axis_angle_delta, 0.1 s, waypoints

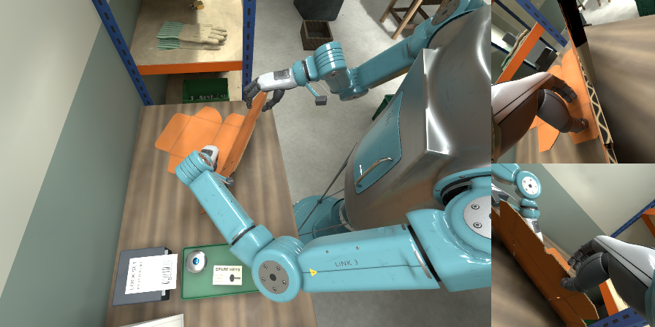R 462 -60 182, 34 11 -93, 89 30 36, 30, tips 14 24 125, 21 69 125, 4 69 125. L 552 106 18, 6 1 -100, -26 97 -1, 49, tips 16 -15 124, 21 -79 125, 4 -80 125. Base. Camera 342 406 684, 15 -47 -87, -94 -34 2

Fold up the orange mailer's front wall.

right position: 2.3 -0.1 0.8; rotation: -0.20 0.79 -0.58 2.0; gripper: 2.7; thumb: 0.1 0.3 -0.1; middle: 0.0 0.0 0.0
left position: -0.1 0.1 -0.9; rotation: 0.28 -0.38 0.88 0.6; gripper: 5.0; thumb: -0.1 -0.1 0.0; index: 0.1 -0.5 0.0; middle: 0.0 0.0 0.0
base: 0.0 0.0 0.0
